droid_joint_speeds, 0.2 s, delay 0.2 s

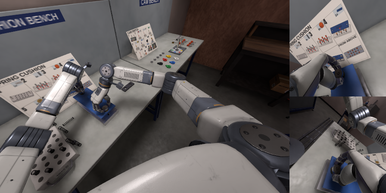R joints 70 17 -73 80 99 -76 -56, 511 48 111, 0 0 -100, -39 92 0, 27, tips 15 26 125, 24 68 125, 7 67 125, -10 40 65, -21 39 59. L joints 62 14 -49 66 14 -96 73, 720 175 113, 0 0 -100, -73 -68 0, 25, tips 15 -26 124, 23 -65 125, 6 -67 125, -10 -40 65, -21 -39 59. Torso joints 718. Base. Camera 122 -33 586, 59 -27 -76, -41 -91 0

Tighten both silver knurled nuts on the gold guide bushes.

[-0.19, 0.15, 0.03, 0.70, -1.56, 0.10, 2.51, 0.90, -0.001, 0.013, 0.003, -0.002, -0.010, -0.001, -0.004, -0.014, -0.002, 0.000, 0.003, -0.008, 0.000, 0.000, 0.000, -0.06, 0.36, 0.08, 0.10, 0.99, 0.82, -1.74, 0.91, -0.006, -0.007, -0.001, -0.002, 0.008, -0.003, 0.004, 0.005, -0.004, 0.000, 0.000, -0.006, 0.000, -0.005, -0.009, 0.003, 0.000, 0.000, 0.00]
